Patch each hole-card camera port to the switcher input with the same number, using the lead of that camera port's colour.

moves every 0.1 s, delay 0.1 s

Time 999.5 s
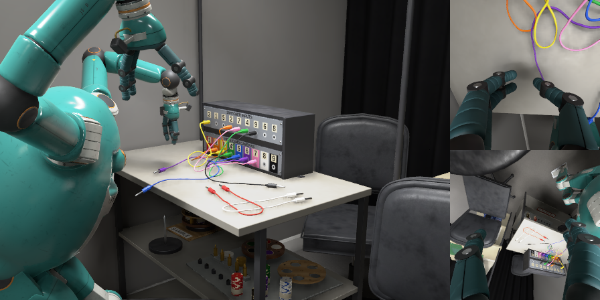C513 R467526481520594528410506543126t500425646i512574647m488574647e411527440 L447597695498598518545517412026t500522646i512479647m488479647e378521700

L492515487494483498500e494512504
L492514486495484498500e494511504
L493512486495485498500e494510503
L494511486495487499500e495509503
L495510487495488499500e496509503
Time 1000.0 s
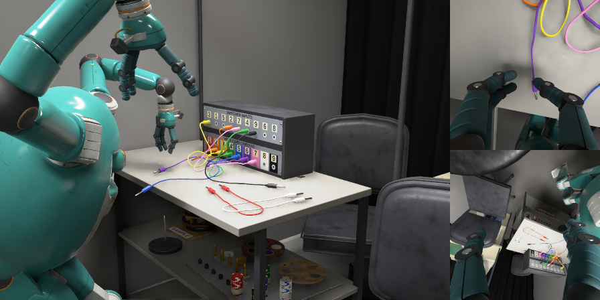C513 R467526481520594528410506543126t500425646i512574647m488574647e411527440 L443604688498600508568507427026t500522646i512479647m488479647e374527702

L496508488496489499500e497508502
L496507489496491500500e497507502
L496507490496493500500e498507502
L497505492497494500500e498505502
L498504493498495500500e499504501
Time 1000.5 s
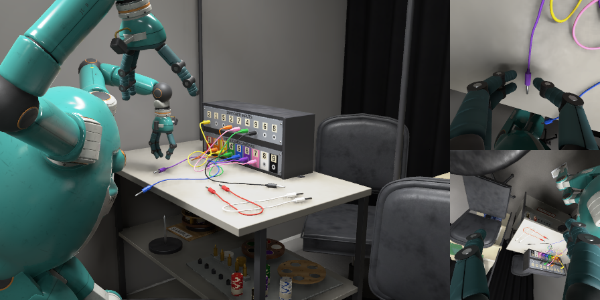C513 R467526481520594528410506543126t500425646i512574647m488574647e411527440 L441608681498600499582501442026t500522646i512479647m488479647e373532704

L499503495498496500500e499503501
L499502497499497500500e499502500
L500501498
hold
hold
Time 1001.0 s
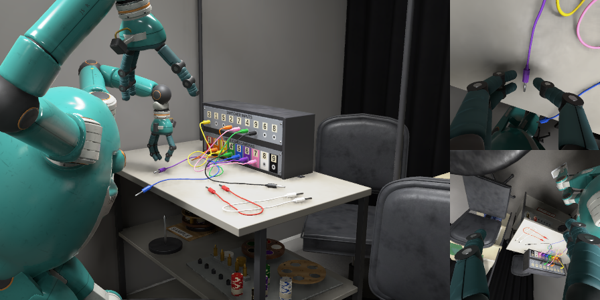C513 R467526481520594528410506543126t500425646i512574647m488574647e411527440 L440610679498600497585500447026t500522646i512479647m488479647e373533704

hold
L500503500500502500500
L500507500500504500500
L500510499500507500500
L500511498499510500500
L501512498500511500500
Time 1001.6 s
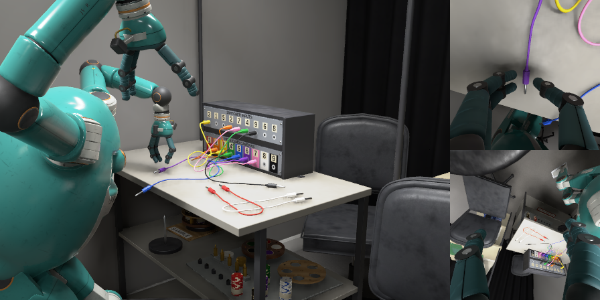C513 R467526481520594528410506543126t500425646i512574647m488574647e411527440 L440612679498600497582500442026t500522646i512479647m488479647e374533704

L500513499500509500500
L500512499500505500500
L500510499500502500500
L500507500
L500504500
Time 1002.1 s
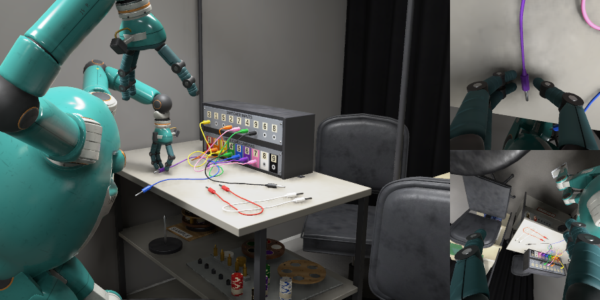C513 R467526481520594528410506543126t500425646i512574647m488574647e411527440 L440619678497600497573500432026t500522646i512479647m488479647e377533705

L500502500
hold
hold
Lt500495500i500505500m500505500
hold
Lt500495500m500505500
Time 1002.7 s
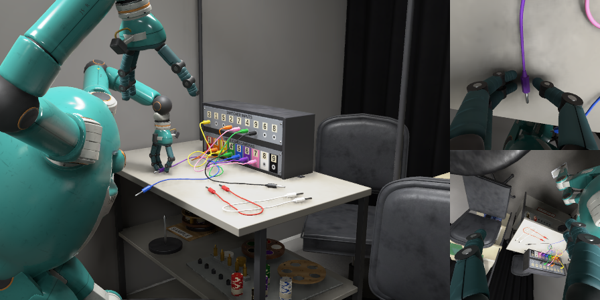C513 R467526481520594528410506543126t500425646i512574647m488574647e411527440 L440619678497600497573500432022t500520646i512480647m488481647e377533705

Lt500495500i500505500m500506500
Lt500495500i500505500m500505500
Lt500495500i500505500m500506500
Lt500499500i500505500m500506500
Lt500494497i500504498m500505498
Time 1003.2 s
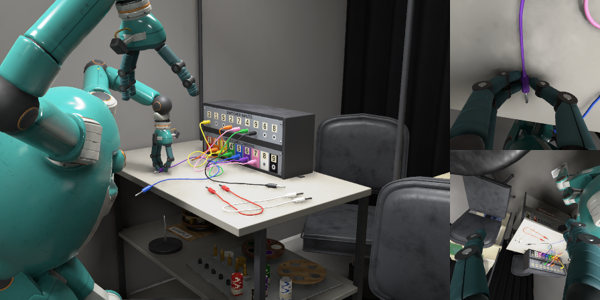C513 R467526481520594528410506543126t500425646i512574647m488574647e411527440 L441619678498600497573500432011t500515646i512486647m488487647e377533705

Lt500482491i500513494m500513493
Lt500471484i500520490m500521489
Lt500469482i500522489m500523488
Lt500475487i500518492m500519491
Lt500480489i500515493m500517492
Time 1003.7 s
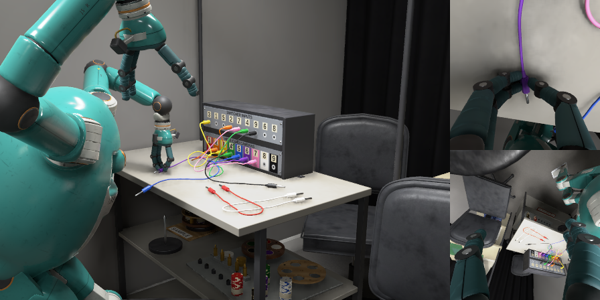C513 R467526481520594528410506543126t500425646i512574647m488574647e411527440 L440620678498600497573500432007t500512645i512488646m488489646e377533705

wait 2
L501497500499501500500
L501493499499501501500
L502488499498502502500
L504485498496505504500
L506486496497513507500
L508489495498522508500
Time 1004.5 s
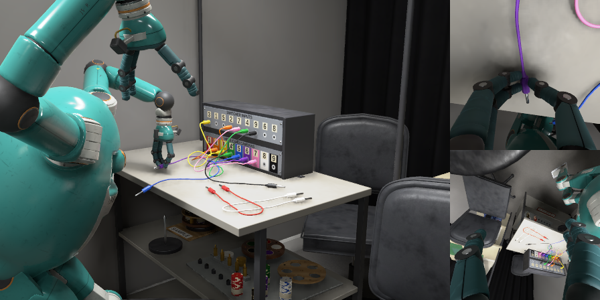C513 R467526481520594528410506543126t500425646i512574647m488574647e411527440 L441615677494600494570500429007t500512645i512488646m488489646e378533706

L508490495498526509500
L508491494498527509500
L509492493498529510500
L510493493498530510500
L511494492498530510500
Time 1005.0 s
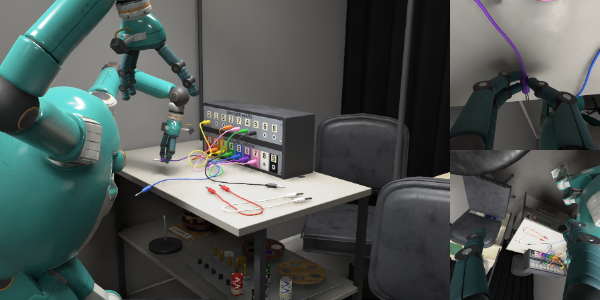C513 R467526481520594528410506543126t500425646i512574647m488574647e411527440 L445609675475597498528505404007t500512645i512487646m488489646e394536709

L511495491498530510500
L511496491498531508500e537503495
L511496491499531506500
L511496490499531505500
L511497490499531505500
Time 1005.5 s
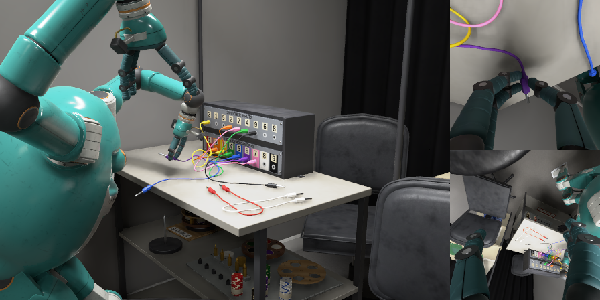C513 R467526481520594528410506543126t500425646i512574647m488574647e411527440 L451606670463592514470502405007t500512644i512487646m488489646e414538708

L511498490499532503500
L510498490499533500500
L509498491499533499500
L508498491499533499500
L508499491499533499500e507497496
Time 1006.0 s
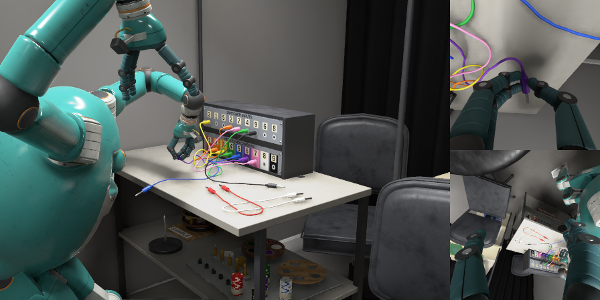C513 R467526481520594528410506543126t500425646i512574647m488574647e411527440 L457605666474591533420499440007t500512644i512487646m488489646e426540704

L508499491499533499500e504496497
L508499490498533500500e502499499
L509499490498533500500e500500500
L511500486496536501500e498498501
L513501482493539504500e497498501
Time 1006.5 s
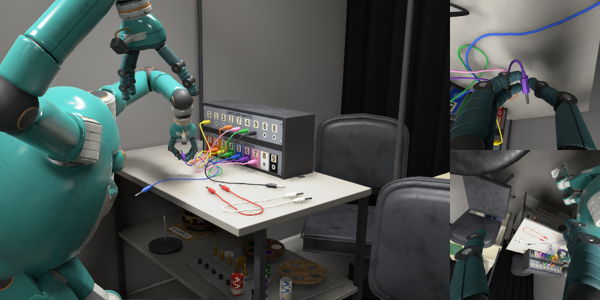C513 R467526481520594528410506543126t500425646i512574647m488574647e411527440 L462604661499592539400499499007t500512644i512487646m488489646e428539703

L514501480492540505500e496498501
L514502479492539505500
L513502479492538505500
L514502480492537506500
L516502482493533505500
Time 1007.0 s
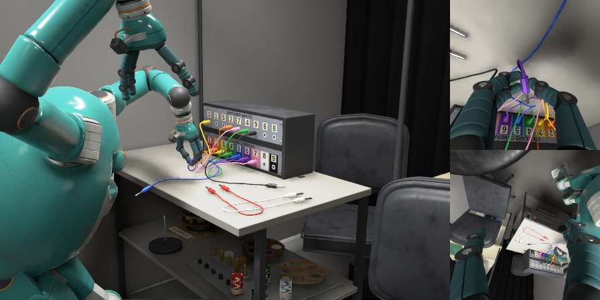C513 R467526481520594528410506543126t500425646i512574647m488574647e411527440 L469605649514597520426497567007t500512644i512487646m488489646e427539704

L518502483494528504500
L519502484496519504500
L521501486498512504500
L523500488499509503500
L524499489499509502500
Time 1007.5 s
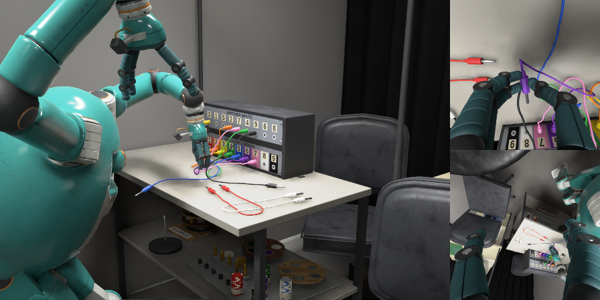C513 R467526481520594528410506543126t500425646i512574647m488574647e411527440 L479606640511599505463500593007t500512644i512487646m488489646e434541701

L523499491499508502500e519502488
L521500493499507503500e516499489
L518500495500506502500e514500490
L514500496500505501500
L510499497499503501500
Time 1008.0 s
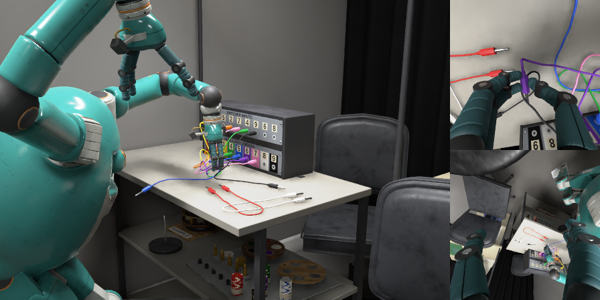C513 R467526481520594528410506543126t500425646i512574647m488574647e411527440 L491606635506600502476500597007t500512644i512487646m488489646e444542695

L506500498
L503500499500501500500
hold
hold
L496500498500498500500
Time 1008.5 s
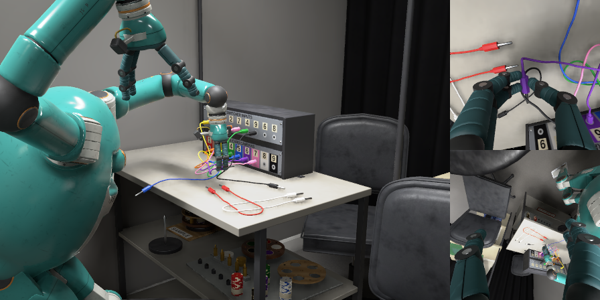C513 R467526481520594528410506543126t500425646i512574647m488574647e411527440 L494606634505600501480500598007t500512644i512487646m488489646e446543693

L491500495500496500500
L485499491500493500500
L481497488500490500500
L484493487499488501500
L491489489499487501500
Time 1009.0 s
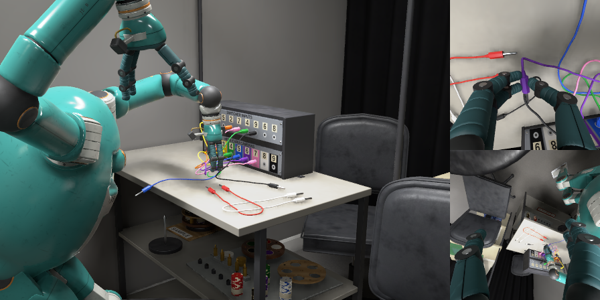C513 R467526481520594528410506543126t500425646i512574647m488574647e411527440 L488606631505600502470500595007t500512644i512488646m488489646e446542693

L504483493500489501500
L515478498500492501500
L523476503500495501500
L526476508
L525479513e502493496
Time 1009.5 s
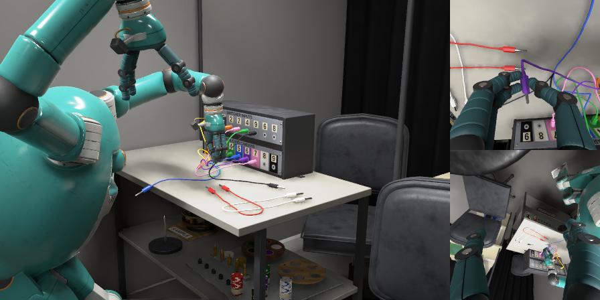C513 R467526481520594528410506543126t500425646i512574647m488574647e411527440 L492596628503600502454499589007t500512644i512488646m488489646e449539690

L523483517e500494498
L520487520e498495500
L518489521
L517492523
L517494524
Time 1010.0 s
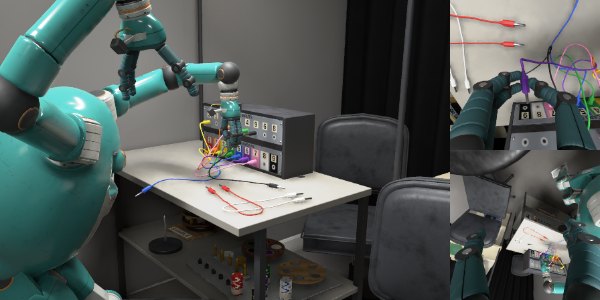C513 R467526481520594528410506543126t500425646i512574647m488574647e411527440 L503587636503600502454499589007t500512644i512487646m488489646e449536689

L517497525
L518498524
L518498524
L518499523
L516500521
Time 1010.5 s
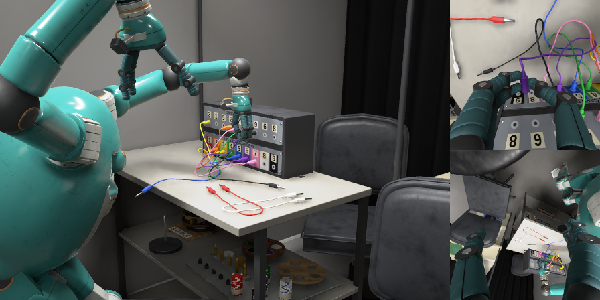C513 R467526481520594528410506543126t500425646i512574647m488574647e411527440 L514585651503600502454500589007t500512644i512487646m488489646e449537689

L514500518
L512500514
L509500510
L506500507
L504500505
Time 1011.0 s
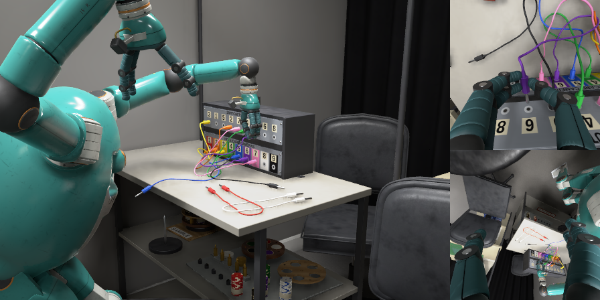C513 R467526481520594528410506543126t500425646i512574647m488574647e411527440 L521585660503600502454500589007t500512644i512487646m488489646e452538687

hold
hold
L500500500
hold
hold
L502500501
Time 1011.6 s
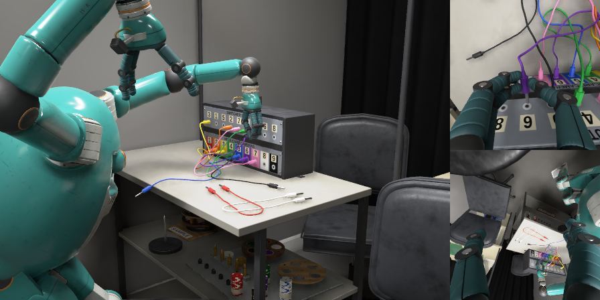C513 R467526481520594528410506543126t500425646i512574647m488574647e411527440 L522585661503600502454500589007t500512644i512487646m488489646e452539687

L504500502501501499500
L505500502
L504500502
L504500502
L504500503
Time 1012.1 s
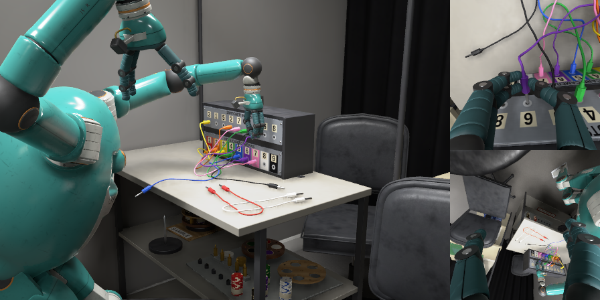C513 R467526481520594528410506543126t500425646i512574647m488574647e411527440 L524585662504600503454499589007t500512644i512487646m488489646e453539686

L504500503
L504500503
hold
hold
hold
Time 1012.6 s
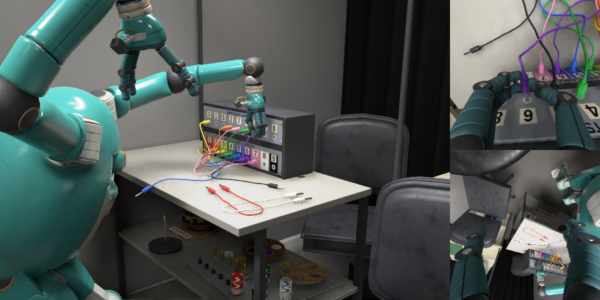C513 R467526481520594528410506543126t500425646i512574647m488574647e411527440 L526585663504600503455499589007t500512644i512488646m488489646e454539685

L504500503
L507500506
L508500506
L509500507t500476487i500518492m500519490e505497494
L509500508t500474485i500520491m500522489
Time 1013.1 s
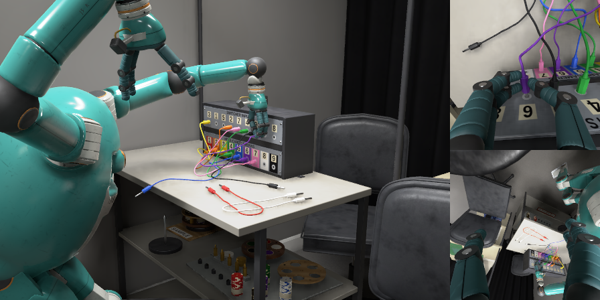C513 R467526481520594528410506543126t500425646i512574647m488574647e411527440 L529585665504600502455499589007t500512644i512487646m488489646e455539684

L510500508t500471483i500523489m500524488
L511500509
L511500509
hold
hold
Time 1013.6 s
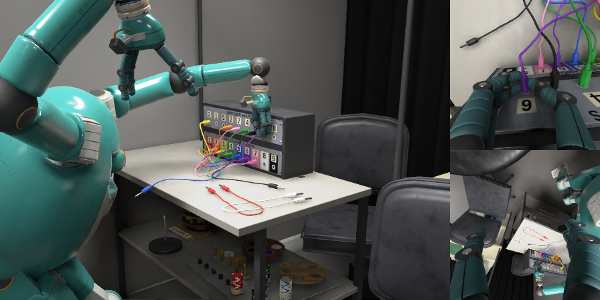C513 R466526480520594528410506543126t500425646i512574647m488574647e411527440 L531585667503600502455499589007t500512644i512487646m488489646e458539681

hold
hold
L502500502
L499500499
L499500499
hold
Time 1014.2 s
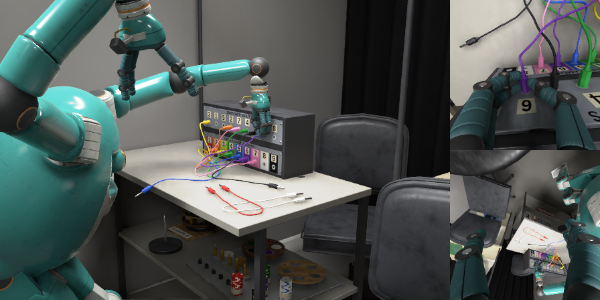C513 R467526481520594528410506543126t500425646i512574647m488574647e411527440 L531585667504600503455499589006t500512644i512488646m488489646e457539682

Lt500474485i500520491m500522489
Lt500479489i500516493m500518492
Lt500484492i500512495m500513494
Lt500494498i500504499m500505499
Lt500501500i500499500m500499500
L499500499t500502500i500498500m500498500
Lt500503499i500497499m500497499
hold
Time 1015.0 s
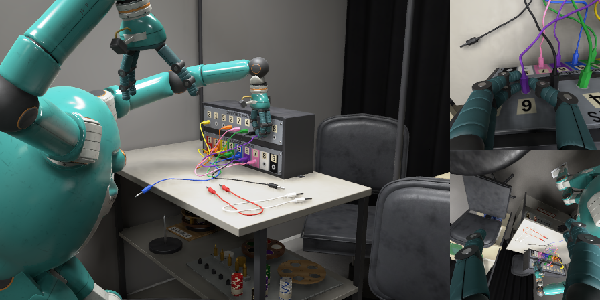C513 R467526481520594528410506543126t500425646i512574647m488574647e411527440 L531585667504600503454499589010t500514645i512486646m488487647e456539682

Li500499500m500498500
Lt500501501i500499501m500497501
L500499501t500505501i500496501m500494500
L500496501t500505501i500496501m500495500
L500492500
L497486498t500502500i500498500
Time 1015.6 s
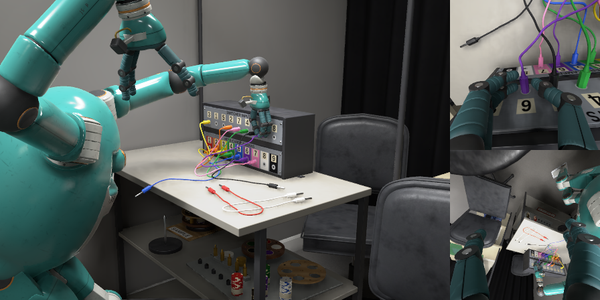C513 R467526481520594528410506543126t500425646i512574647m488574647e411527440 L531585667504600503454499589020t500519645i512482646m488481647e456539683

L492482496
L480486493499500501500t500501500i500499500
L468493489498500502500
L458497486498500504500e476495521
L453499484498499505500e475494520
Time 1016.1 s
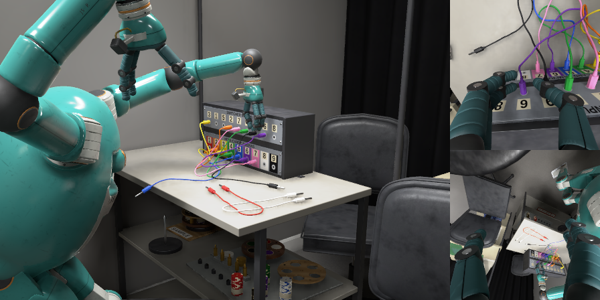C513 R467526481520594528410506543126t500425646i512574647m488574647e411527440 L522578663503600502455500589025t500522645i512479646m488479647e451536687

L450500482497499505500e473496520
L450501482497500505500
L450503483497499505500
L450507482496499505500
L450517482496499506500
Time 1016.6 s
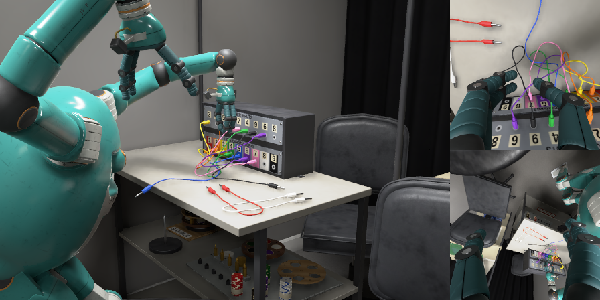C513 R467526481520594528410506543126t500425646i512574647m488574647e411527440 L495578654495600498454499589025t500522645i512479646m488479647e437534697

L450527482497500506500
L450533482497500505500e477503511
L451535483497499505500
L453536484497499505500
L458536485497499505500
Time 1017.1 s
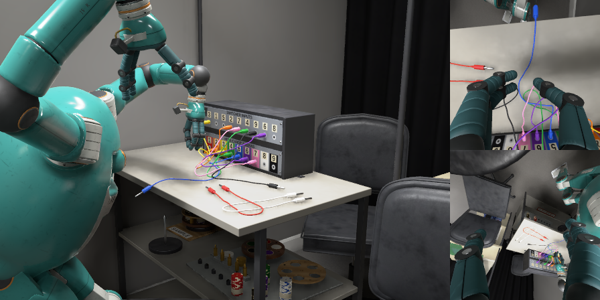C513 R467526481520594528410506543126t500425646i512574647m488574647e411527440 L467592645486599493453499588026t500522645i512479646m488479647e424536704

L470533489
L482529494498500502500
L492520497
L498510499
L500504500
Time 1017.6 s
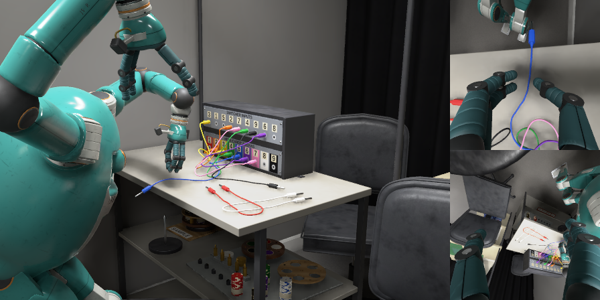C513 R467526481520594528410506543126t500425646i512574647m488574647e411527440 L452609639481598489452500588026t500522645i512479646m488479647e421540706

hold
hold
hold
L499504501501500499500
L497509502502501498500
L494513502502501497500
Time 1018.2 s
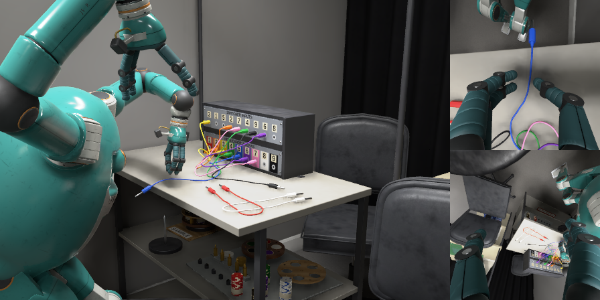C513 R467526481520594528410506543126t500425646i512574647m488574647e411527440 L452610640481598490452500588026t500522645i512479646m488479647e421541706

L494513502501501497500
L496511502501501498500e497509503
L497509502501501498500e497522505
L497506501e497527505
Re499500500 L498504501501500499500e498526504
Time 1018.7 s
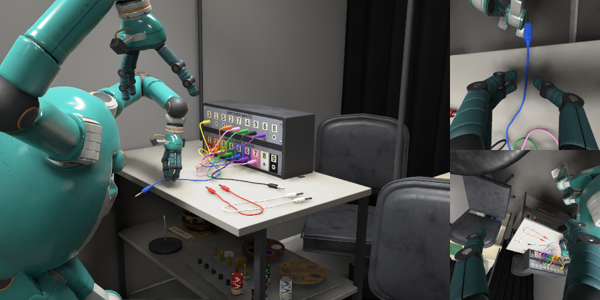C513 R467526481520594528410506543126t500425646i512574647m488574647e411527440 L450616641486599493454500589026t500522645i512479646m488479647e419546708

L499502500e500518502
Le499510500
L500500500
Li500501500m500501500
Lt500496500i500505500m500505500
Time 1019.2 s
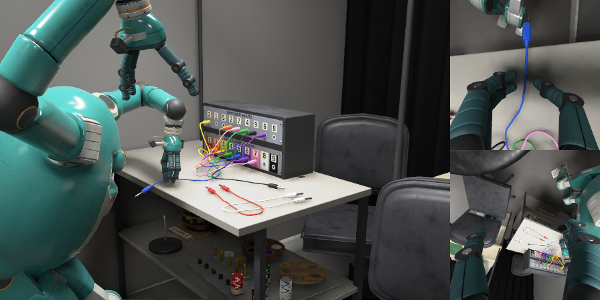C513 R467526481520594528410506543126t500425646i512574647m488574647e411526440 L449617641487599493454500589026t500522645i512479646m488479647e418554709

hold
Lt500496500i500505500m500505500
Lt500496500i500505500m500505500
Lt500496500i500505500m500505500
Lt500496500i500505500m500505500
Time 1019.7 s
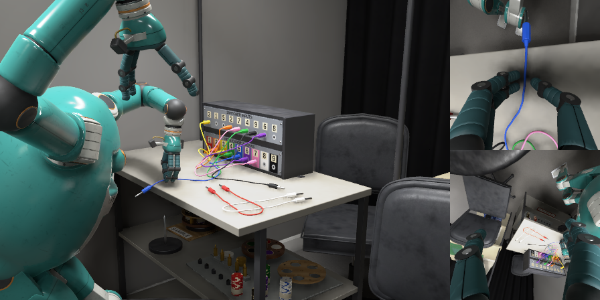C513 R467526481520594528410506543126t500425646i512574647m488574647e411526440 L449618641487599493454500589015t500517645i512485647m488485647e418554709

Lt500496500i500505500m500505500
Lt500496500i500505500m500505500
Lt500496500i500505500m500505500
Lt500496500i500505500m500505500
Lt500495500i500506500m500506500
